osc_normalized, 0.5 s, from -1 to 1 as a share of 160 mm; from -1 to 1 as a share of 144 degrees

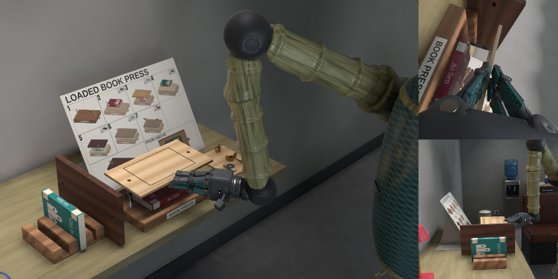R 692 -226 120, 99 -16 1, -1 2 100, 8. Camera 629 1368 1139, -1 -87 -49, -100 -1 3

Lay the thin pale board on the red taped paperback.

[-0.009, -0.012, -0.062, 0.005, 0.001, 0.000, 1.00]
